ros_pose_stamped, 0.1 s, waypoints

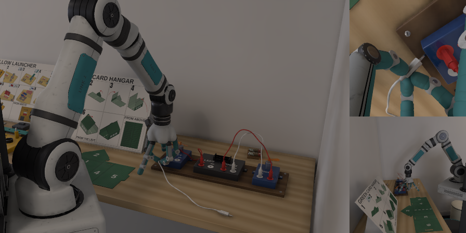R 441 301 43, 0 0 -100, 73 -68 0, 8, tips 0 -12 133, 100 -33 140, 5 11 133, -7 8 132, -101 -32 140. Base. Camera 42 -788 617, 36 87 -33, 93 -37 3
pose: {position: {x: 0.4408, y: 0.3013, z: 0.0432}, orientation: {x: -0.917, y: -0.398, z: -0.002, w: 0.002}}
gripper: {position: 0.0077}
thumb: {thumb_x: 0.0000, thumb_y: -0.0122, thumb_z: 0.1330}
index: {index_x: 0.1003, index_y: -0.0326, index_z: 0.1397}
middle: {middle_x: 0.0055, middle_y: 0.0113, middle_z: 0.1329}
ring: {ring_x: -0.0070, ring_y: 0.0081, ring_z: 0.1322}
little: {little_x: -0.1005, little_y: -0.0325, little_z: 0.1396}
base: {forward: 0.0000, left: 0.0000, turn_left: 0.000}

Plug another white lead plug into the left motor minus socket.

pose: {position: {x: 0.4472, y: 0.3075, z: 0.0536}, orientation: {x: -0.917, y: -0.397, z: -0.033, w: 0.014}}
gripper: {position: 0.0000}
thumb: {thumb_x: 0.0000, thumb_y: -0.0050, thumb_z: 0.1274}
index: {index_x: 0.1006, index_y: -0.0327, index_z: 0.1397}
middle: {middle_x: 0.0030, middle_y: 0.0046, middle_z: 0.1277}
ring: {ring_x: -0.0025, ring_y: 0.0036, ring_z: 0.1283}
little: {little_x: -0.1003, little_y: -0.0323, little_z: 0.1398}
base: {forward: 0.0000, left: -0.0003, turn_left: 0.000}
